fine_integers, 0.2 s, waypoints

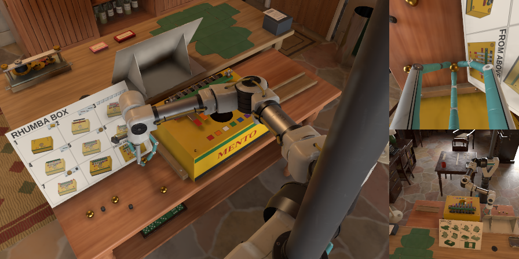R 628 -65 790, 0 0 -100, 74 -67 0, 20, tips 0 -16 198, 14 8 199, -15 8 199. Base. Camera -12 245 1759, 49 -44 -76, -66 -75 0
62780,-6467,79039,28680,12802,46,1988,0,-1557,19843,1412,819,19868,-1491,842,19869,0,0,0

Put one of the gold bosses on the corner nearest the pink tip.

62674,-6640,85210,28689,12802,24,500,0,-429,19514,-210,-117,19212,134,-109,19206,5,4,1
